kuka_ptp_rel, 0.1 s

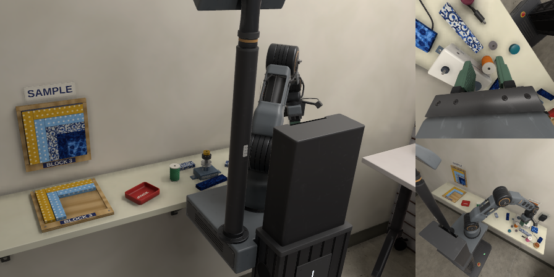R joints 49 33 93 -14 61 -96, 347 -386 1007, -22 -8 -97, -80 58 13, 41. Torso joints 545. Base. Camera -866 729 1697, 78 -45 -42, -49 -87 4

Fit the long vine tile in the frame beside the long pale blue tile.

PTP_REL {A1 2.03, A2 2.65, A3 -2.07, A4 2.58, A5 -1.77, A6 -8.48}
